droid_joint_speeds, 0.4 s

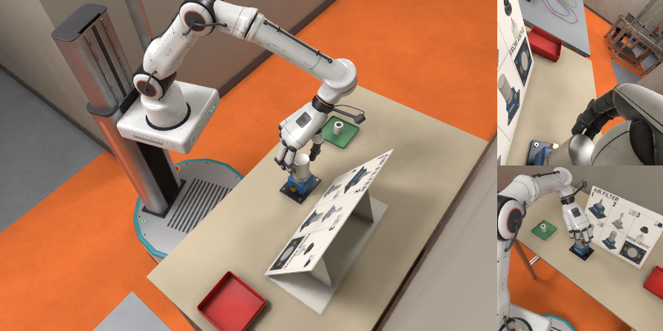R joints -3 34 83 -62 109 104, 606 -85 139, 0 -1 -100, -63 -78 1, 58, tips 22 27 177, 34 105 178, 9 106 178, -14 57 91, -31 56 81. Torso joints 546. Base. Camera 809 -790 1103, -29 53 -80, 92 38 -9

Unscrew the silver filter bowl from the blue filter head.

[0.34, 0.46, -0.77, 0.27, 1.10, 0.79, 0.58, 0.000, 0.003, 0.000, 0.000, 0.000, 0.000, 0.000, 0.000, 0.000, 0.000, 0.000, 0.007, -0.001, 0.000, 0.007, 0.000, 0.000, 0.000, 0.000]
